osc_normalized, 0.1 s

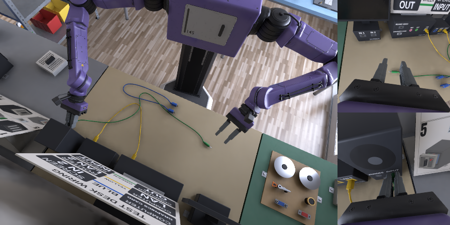R 622 -454 55, 73 -10 -67, -14 -99 0, 10. L 501 189 148, 67 -38 -64, -49 -87 0, 36. Base. Camera 777 -4 869, -39 -6 -92, -29 96 6

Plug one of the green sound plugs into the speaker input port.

[0.000, 0.000, 0.000, 0.000, 0.000, 0.000, 0.33, 0.000, 0.000, 0.000, 0.000, 0.000, 0.000, 0.24, -0.001, 0.000, -0.001]
